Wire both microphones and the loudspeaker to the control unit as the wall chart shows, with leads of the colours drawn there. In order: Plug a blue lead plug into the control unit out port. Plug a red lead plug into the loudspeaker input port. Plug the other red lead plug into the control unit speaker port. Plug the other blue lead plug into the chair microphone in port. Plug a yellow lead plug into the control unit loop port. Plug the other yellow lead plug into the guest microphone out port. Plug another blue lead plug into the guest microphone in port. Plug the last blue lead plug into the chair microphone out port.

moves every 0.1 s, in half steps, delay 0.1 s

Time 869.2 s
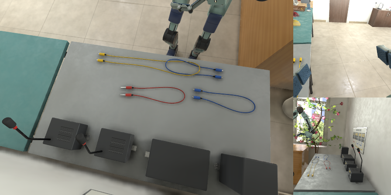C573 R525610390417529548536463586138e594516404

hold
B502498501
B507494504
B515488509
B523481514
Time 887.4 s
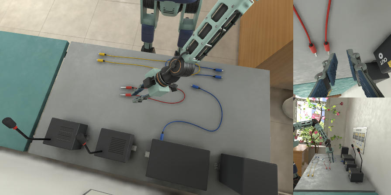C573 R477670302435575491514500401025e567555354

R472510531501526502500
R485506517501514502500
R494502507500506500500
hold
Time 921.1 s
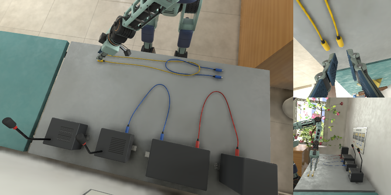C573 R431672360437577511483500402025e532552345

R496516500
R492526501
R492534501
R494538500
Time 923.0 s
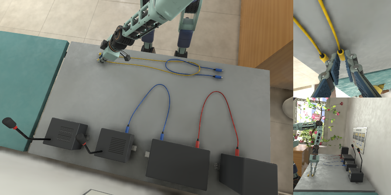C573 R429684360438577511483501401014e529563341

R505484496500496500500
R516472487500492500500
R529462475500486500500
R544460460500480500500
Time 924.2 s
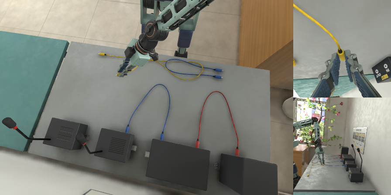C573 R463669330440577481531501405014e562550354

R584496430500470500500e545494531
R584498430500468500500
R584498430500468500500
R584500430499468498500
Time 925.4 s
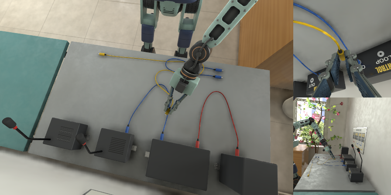C573 R519671283467578446586501449014e580551366

R565518434499468498500e490520482
R547520441499470498500e480522474
R527520445499474498500e474524470
R511518459499480498500e476522473
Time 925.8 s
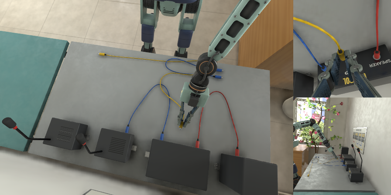C573 R531675269480578440595501470014e578555362

R502514473500486500500
R497506488500492500500
R498502496
hold
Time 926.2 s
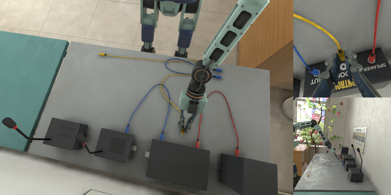C573 R531677264486578439598500479014e573558357

hold
R497500497
R494498492
R491498484
R489496479
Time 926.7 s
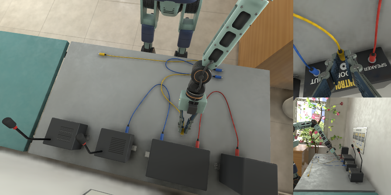C573 R531677263486578439598500478014e572558357

R486496476
R487496475
R492498475499500498500
R493500477
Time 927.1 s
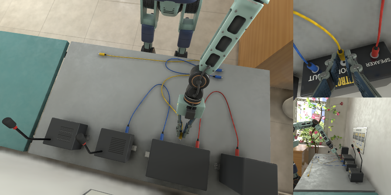C573 R528677258486578439598500478014e566557353

R496500480
R496498480
R496496476
R495496472
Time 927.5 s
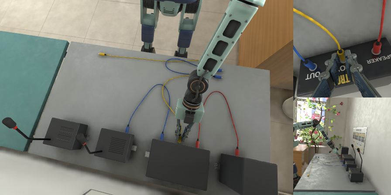C573 R527677254486578439598500478014e561557351

R495496472
R497494477
hold
hold
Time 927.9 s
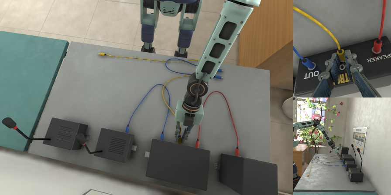C573 R527677253487579441598500478014e556556349

R499496481
R498496486
R501496491
R500498496
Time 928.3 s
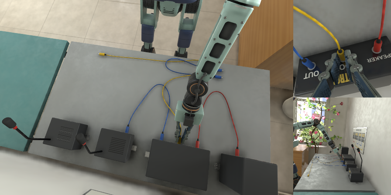C573 R527677253487579440598500478014e557556349

R502498499
R501498502
R502498504
hold
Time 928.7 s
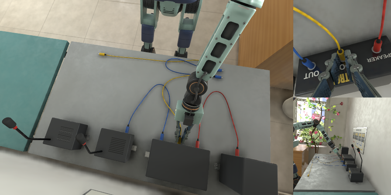C573 R527677253487578439598500478014e560557350

hold
R502498504500500500511
hold
R501498502
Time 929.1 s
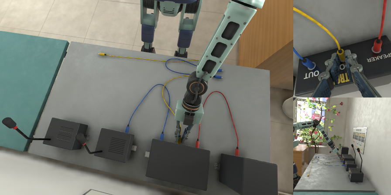C573 R527677253486578438598500478016e561558351

hold
R501498502
R503492507
R501482519500504500500
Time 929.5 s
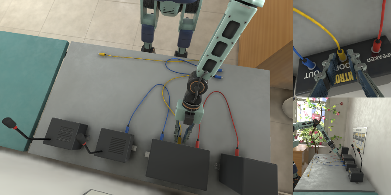C573 R527676254486578439598500478025e561557351

R500472532500510500500
R490468548500516500500e540472533
R477468564500522500500e544472538
R457474574501526502500
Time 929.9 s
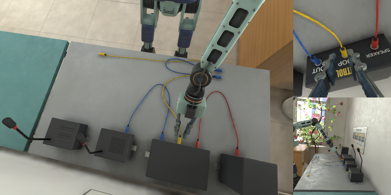C573 R527671260483578439596499472025e567552356

R439480577501530502500
R427488580501532502500
R425490581500534500500
R424492582498534501500
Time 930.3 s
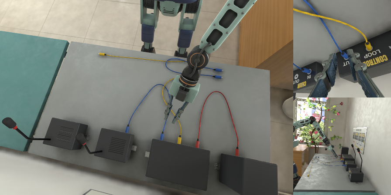C573 R515666277470577444588500452025e574547363

R424494582499532503500
R425496581501532502500
R425498579501532502500e503500501
R423498580501532502500e499504498
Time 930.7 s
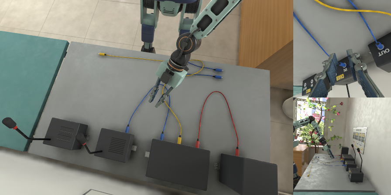C573 R499664296457577452573499432025e576546365

R425500581501532502500e492506492
R425502581501532502500e488504488
R425504581501532502500e484508483
R427504580500532500500e476506480
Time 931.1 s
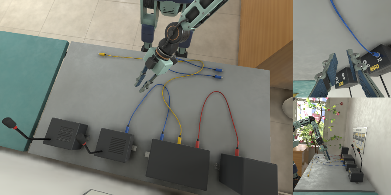C573 R482664314446576464555499417025e575547364

R427506580500532500500e470508476
R425508581501532502500e466510471
R425510581501532502500e461514469
R427510580503532501500e454514467
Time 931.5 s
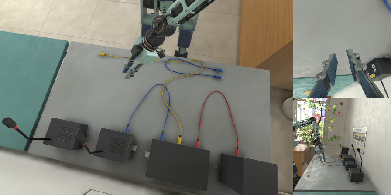C573 R466666332439576477534499406025e569549358

R425512581501532502500e446516464
R427514580500532500500e442518464
R426516583500532500500e435520464
R428514578501532502500
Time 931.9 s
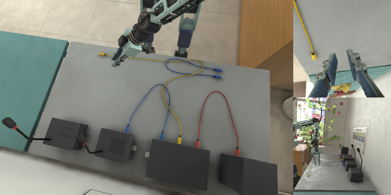C573 R450668350435576493510499401025e557553351

R435514573501530502500
R446514562500524500500
R458512546500518500500
R474506530500512500500
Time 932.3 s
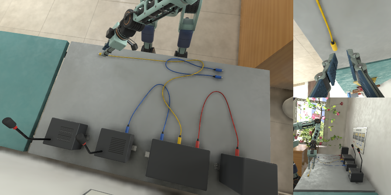C573 R436672366435575507488499401025e542556344

R490502513
hold
hold
hold
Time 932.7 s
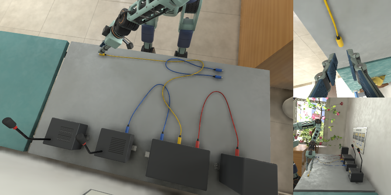C573 R433673370435575511483499401025e537557343

R497506499
R496514500503500501500
R492524501
R491532499
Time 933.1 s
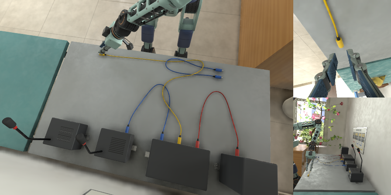C573 R432674370435575511483500401025e537559343

R492536501
R496534500
R498526501
R498516501
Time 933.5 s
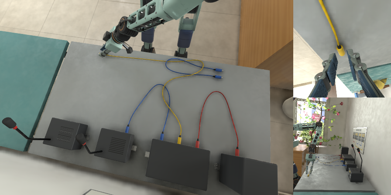C573 R431681370435575512483501401025e535567341

hold
hold
R502500499500500500475
hold
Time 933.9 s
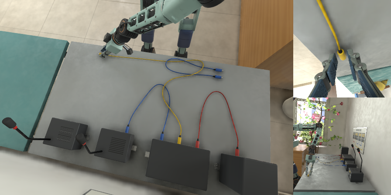C573 R430683370435575511483500401025e535569340

hold
hold
hold
hold
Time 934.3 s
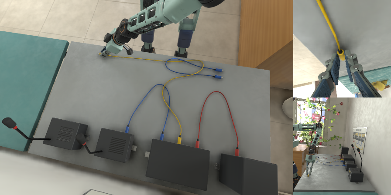C573 R431684370435575512483500401014e535569340

R499492498
R497484493500496500500
R490472482500488500500e508484503
R484462466500478500500e504478505
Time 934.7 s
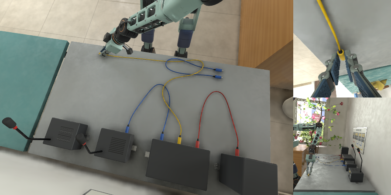C573 R430682369435575511484500401014e535567341

R474460444500466500500e497478503
R465462426500456500500e487486501
R459468413500450500500e478496498
R455478404500448500500
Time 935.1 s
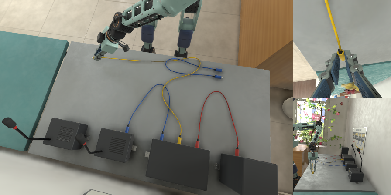C573 R425674358434575495508501400014e534563341

R455486402498448501500
R454490400498446501500e448516494
R454496400498446501500e441524494
R456500399500448500500e432526498
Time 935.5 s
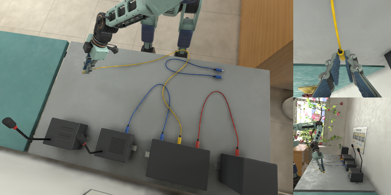C573 R415670336441575470546501411014e524564341

R454504400498448501500e425528501
R455508402497446499500e414536506
R458514405497446499500e413544510
R462520410500448500500e409548516
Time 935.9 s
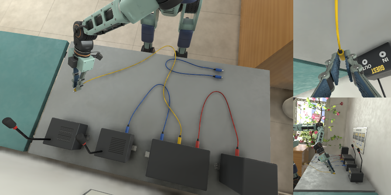C573 R404670315458576450577501436014e508570341

R469522422498452501500e420548521
R477522436497458499500e426546525
R488518455497468499500e444538521
R496512474498480501500
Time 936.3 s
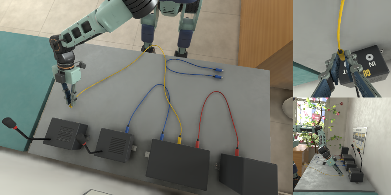C573 R397675297479576439595501469014e489581346

R499506487498490501500
hold
hold
hold
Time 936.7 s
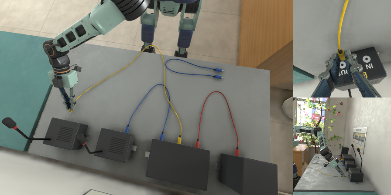C573 R396677294485576436598501478014e485584348

R497500497
R494500492
R490500487
R486498482
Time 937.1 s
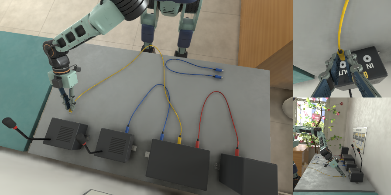C573 R396677293485576436598501478014e484584348

R485498480
R487500479
R492500480
R493500479
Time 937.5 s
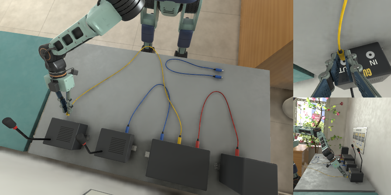C573 R393677289486576436598500478014e481586350

R494498481500502500500
R496498480
R495498478
R494498476
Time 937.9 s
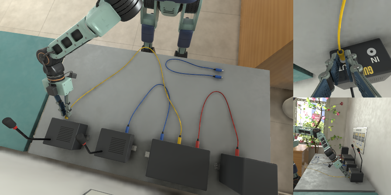C573 R392677285485576437597500478014e480588350

R494498476
R496496476
R497496482
hold
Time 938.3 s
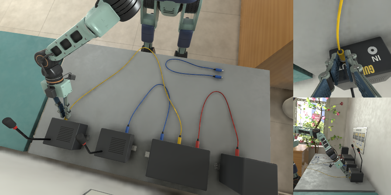C573 R391677284486577438597500478014e479589351

hold
R498496486
R499496487
R499498492
R501498497
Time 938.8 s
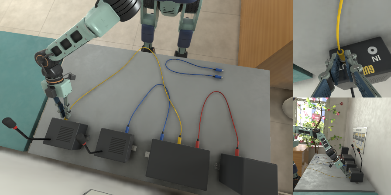C573 R391677284486577438597500478014e479588351

R502498499
R501498502
R501498502
hold
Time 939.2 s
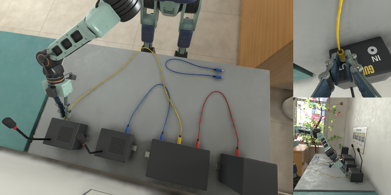C573 R391677284485576437597501477014e479588351

hold
R501498502499500498511
hold
hold
hold
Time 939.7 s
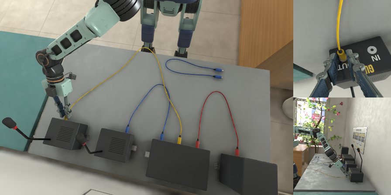C573 R391677284485576436597500477024e479588351

R501498502
R503492507
R507482517500496500500
R513472527501492502500e518476490
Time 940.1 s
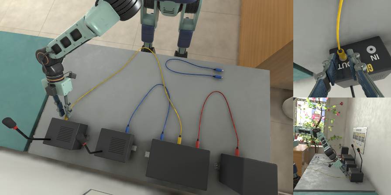C573 R392675285486576436597500478025e479587350

R529470538500488500500e523472488
R551468539500482500500
R569474536500478500500
R590484529502474499500
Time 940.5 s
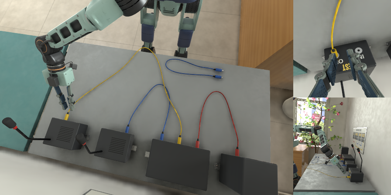C573 R400668293492575435599501488025e485580348

R603490524502474499500
R608492524502474499500e558476482
R608492524501474497500e557482485
R609494522501472497500e554480488
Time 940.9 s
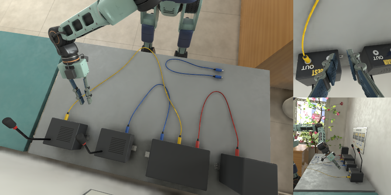C573 R422666299504576435600501507025e496573344

R609494522500472500500e554478490
R610496524502472499500e555480492
R610496524501474497500e556484494
R609498522501472497500e557484496
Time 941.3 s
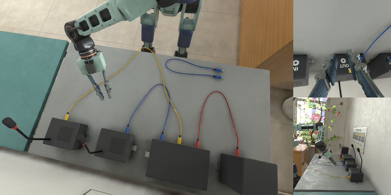C573 R446665303516576437597501526025e509568341

R609498522501472497500e558486498
R608500524501472497500e558486499
R608500524502474499500e555488503
R608500524502474499500e561488505
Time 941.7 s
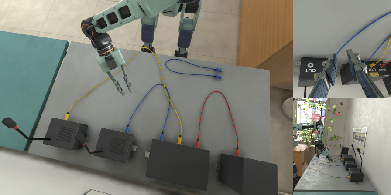C573 R470664308528576441590501544025e522564341

R607502523502472499500e561490507
R607504523499472498500e564492508
R610504524499474498500e566492512
R610506524502474499500e565490516
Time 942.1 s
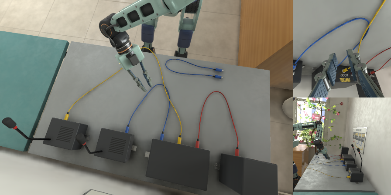C573 R493665313539576448580501560025e537562342

R608506524502474499500e564490519
R606506525502474499500e561490522
R606506525499474498500e566492524
R605508523499474498500e565494527
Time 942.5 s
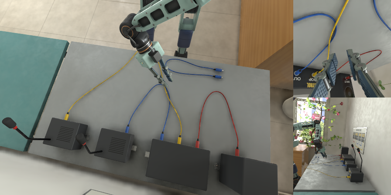C573 R517666318548576457567501575025e552559346

R605510523500474500500e565492531
R605510523502474499500e562492535
R606510525502474499500e564494538
R606510525500474500500e561492542
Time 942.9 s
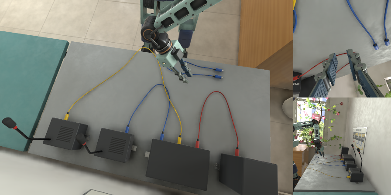C573 R540668323556576467551500586025e566558353

R605512523500474500500e557490543
R605512523500474500500e553494545
R601512523499476498500e551498544
R586512520500480500500e537496537
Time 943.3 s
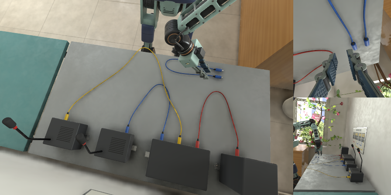C573 R564671327561576478533501594025e579556363

R567510515502484499500e529496529
R543506510500490500500e518502518
R525504507499494498500
hold
